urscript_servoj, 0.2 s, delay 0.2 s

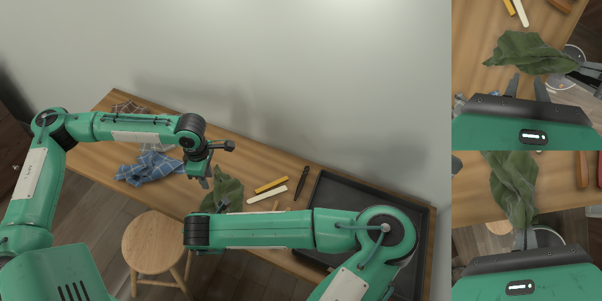R joints 107 18 -107 131 -105 73 -64, 412 -3 64, 31 9 -95, 1 -100 -9, 3. L joints 92 34 -84 106 97 -86 -3, 544 74 123, -2 -18 -98, -97 -24 6, 33. Torso joints 576. Base. Camera 133 -191 927, 53 26 -80, 44 -90 0
servoj([1.8688, 0.3197, -1.8738, 2.2874, -1.8337, 1.2743, -1.1208]) # right
rq_move(248) # right
servoj([1.6052, 0.5913, -1.4712, 1.8508, 1.6999, -1.5042, -0.0596]) # left
rq_move(178) # left
set_torso([0.576])
set_base([0.000, 0.000, 0.0000])

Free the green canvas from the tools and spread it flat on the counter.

servoj([1.8748, 0.3215, -1.8673, 2.2883, -1.8241, 1.2761, -1.1247]) # right
servoj([1.5578, 0.4279, -1.5012, 1.7243, 1.6874, -1.4723, -0.2797]) # left
set_torso([0.572])
set_base([0.000, 0.000, -0.0001])
